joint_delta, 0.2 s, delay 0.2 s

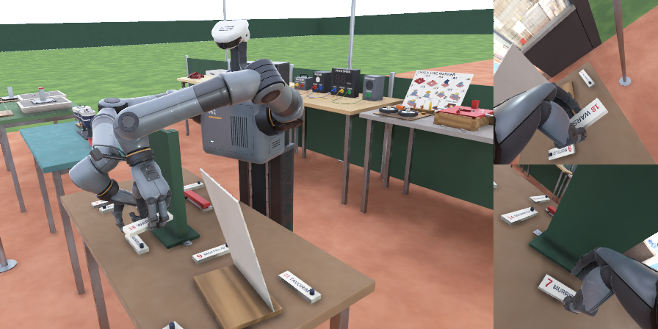R joints 85 41 -83 78 130 -90 -106, 526 -68 65, 0 -1 -100, -92 40 -1, 44, tips 17 17 123, 26 77 125, 6 77 125, -13 40 67. L joints 115 43 -117 66 -72 87 -65, 629 134 185, -5 -20 -98, -18 -96 21, 27, tips 17 -24 123, 25 -68 125, 6 -68 125, -13 -42 57. Torso joints 585. Base. Camera 1163 803 612, -77 -54 -34, -57 82 -3

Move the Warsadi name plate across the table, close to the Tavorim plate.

R490485497490486496477501t500500500i500501500m500500500r500500500 L519611542579612511543485t501487497i499507498m500507498r500500500 T502 B500500500
